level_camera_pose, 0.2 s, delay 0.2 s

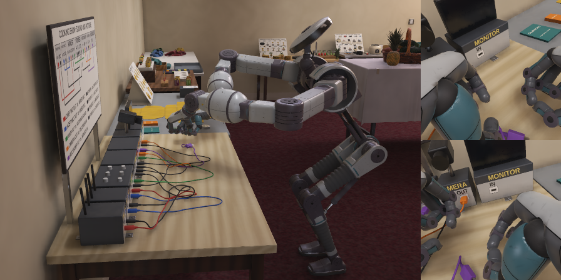R -119 656 2142, -22 73 -65, -95 -1 32, 0, tips 24 48 131, 29 66 134, 9 56 77. L -145 627 2069, 11 94 33, 95 0 -31, 16, tips 24 -33 133, 26 -83 135, 9 -55 93. Base. Camera 702, 0 30 95, 100 0 0
R470664786478573435405499532000t500500500i500500500m500500500 L464657767511594533595500469016t500500500i500500500m500500500 B500500500

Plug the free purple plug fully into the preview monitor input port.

R477661783460571443418500557000t502513492i502487492m500499506 L462657766519594529584500445016
